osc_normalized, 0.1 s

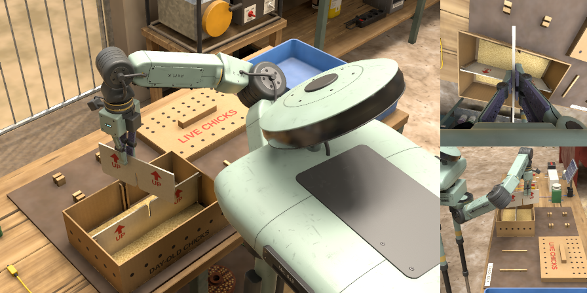R 577 186 1070, 1 0 -100, 43 -90 0, 3. Base. Camera -426 602 1963, 64 -44 -63, -56 -83 1

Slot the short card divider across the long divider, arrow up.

[-0.057, -0.017, -0.002, 0.001, -0.002, -0.105, 1.00, 0.000, 0.000, 0.000]
